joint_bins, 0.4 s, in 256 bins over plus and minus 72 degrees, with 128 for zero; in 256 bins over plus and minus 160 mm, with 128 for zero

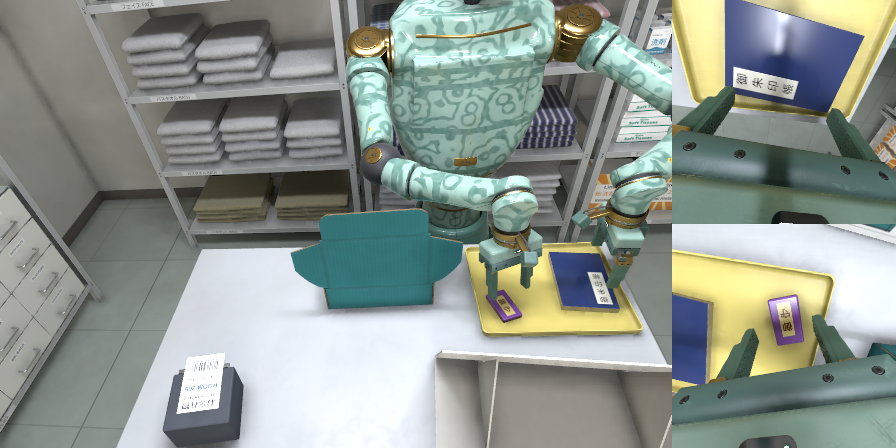R joints 70 2 -68 68 84 -107 72, 556 20 76, 18 7 -98, 34 -94 0, 65. L joints 72 43 -75 96 106 -108 -12, 496 233 74, 0 0 -100, -99 12 0, 110. Torso joints 336. Base. Camera 1165 -232 827, -74 -10 -66, -4 99 -11

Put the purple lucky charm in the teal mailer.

128 126 128 124 126 130 127 152 128 128 128 128 128 128 128 255 128 128 128 128
